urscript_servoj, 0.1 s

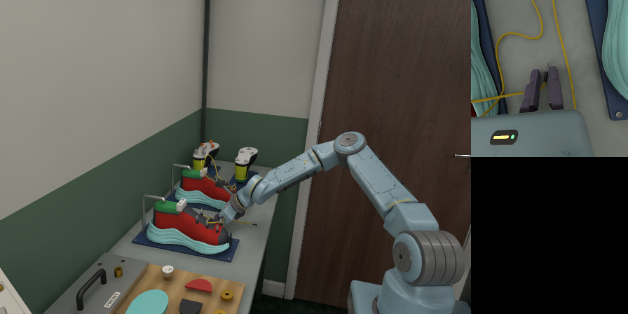R joints 72 70 60 101 65 -25 67, 627 -313 23, 72 -4 -70, -6 -100 0, 14. Torso joints 505. Camera 367 722 630, 19 -92 -33, -97 -22 7
servoj([1.2608, 1.2238, 1.0502, 1.7625, 1.1401, -0.4328, 1.1755])
rq_move(205)
set_torso([0.505])

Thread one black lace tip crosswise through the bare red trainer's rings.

servoj([1.1838, 1.1175, 0.9259, 1.7317, 1.3740, -0.3459, 1.0208])
